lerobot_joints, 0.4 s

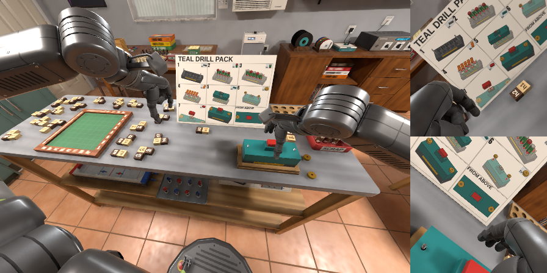R joints 90 37 -70 119 59 -91 63, 479 -80 71, -1 1 -100, 97 23 0, 95, tips 15 -8 124, 21 102 126, 4 101 125, -13 102 121, -28 100 105. L joints 150 67 -116 127 88 -77 58, 421 262 171, 0 0 -100, -100 0 0, 39, tips 15 -9 124, 15 -83 125, 7 -43 74, -10 -40 66, -22 -39 60. Torso joints 214. Base. Head 18 40. Camera 133 27 419, 64 24 -73, 31 -95 -4
{"right_j1.pos": 89.7, "right_j2.pos": 36.6, "right_j3.pos": -69.8, "right_j4.pos": 118.6, "right_j5.pos": 58.8, "right_j6.pos": -90.7, "right_j7.pos": 63.3, "right_grip.pos": 99, "right_thumb_x.pos": 15.2, "right_thumb_y.pos": -8.2, "right_thumb_z.pos": 124.1, "right_index_x.pos": 21.1, "right_index_y.pos": 101.7, "right_index_z.pos": 125.6, "right_middle_x.pos": 4.4, "right_middle_y.pos": 101.4, "right_middle_z.pos": 125.5, "right_ring_x.pos": -12.8, "right_ring_y.pos": 101.9, "right_ring_z.pos": 121.4, "right_little_x.pos": -27.7, "right_little_y.pos": 99.7, "right_little_z.pos": 104.8, "left_j1.pos": 150.0, "left_j2.pos": 66.9, "left_j3.pos": -116.1, "left_j4.pos": 126.8, "left_j5.pos": 88.4, "left_j6.pos": -77.3, "left_j7.pos": 58.5, "left_grip.pos": 40, "left_thumb_x.pos": 14.9, "left_thumb_y.pos": -9.5, "left_thumb_z.pos": 124.5, "left_index_x.pos": 15.0, "left_index_y.pos": -83.5, "left_index_z.pos": 125.2, "left_middle_x.pos": 6.6, "left_middle_y.pos": -43.1, "left_middle_z.pos": 73.6, "left_ring_x.pos": -10.2, "left_ring_y.pos": -40.1, "left_ring_z.pos": 65.8, "left_little_x.pos": -21.6, "left_little_y.pos": -38.6, "left_little_z.pos": 59.8, "t1.pos": 213.7, "forward.pos": 0.0, "left.pos": 0.0, "turn_left.pos": 0.0, "pan.pos": 18.0, "tilt.pos": 40.1}

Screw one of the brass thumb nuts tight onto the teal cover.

{"right_j1.pos": 93.1, "right_j2.pos": 40.4, "right_j3.pos": -65.1, "right_j4.pos": 118.5, "right_j5.pos": 65.7, "right_j6.pos": -92.8, "right_j7.pos": 58.3, "right_grip.pos": 99, "right_thumb_x.pos": 15.3, "right_thumb_y.pos": -8.2, "right_thumb_z.pos": 124.1, "right_index_x.pos": 21.0, "right_index_y.pos": 101.5, "right_index_z.pos": 125.6, "right_middle_x.pos": 4.5, "right_middle_y.pos": 101.2, "right_middle_z.pos": 125.4, "right_ring_x.pos": -12.7, "right_ring_y.pos": 102.1, "right_ring_z.pos": 121.4, "right_little_x.pos": -28.1, "right_little_y.pos": 101.0, "right_little_z.pos": 104.2, "left_j1.pos": 150.1, "left_j2.pos": 66.9, "left_j3.pos": -116.1, "left_j4.pos": 126.8, "left_j5.pos": 88.4, "left_j6.pos": -77.4, "left_j7.pos": 58.5, "left_grip.pos": 41, "left_thumb_x.pos": 14.9, "left_thumb_y.pos": -9.9, "left_thumb_z.pos": 124.5, "left_index_x.pos": 15.0, "left_index_y.pos": -82.9, "left_index_z.pos": 125.2, "left_middle_x.pos": 6.6, "left_middle_y.pos": -43.6, "left_middle_z.pos": 73.4, "left_ring_x.pos": -10.3, "left_ring_y.pos": -40.1, "left_ring_z.pos": 65.7, "left_little_x.pos": -21.4, "left_little_y.pos": -38.6, "left_little_z.pos": 59.9, "t1.pos": 213.7, "forward.pos": 0.1, "left.pos": 0.0, "turn_left.pos": 0.0, "pan.pos": 18.0, "tilt.pos": 40.1}
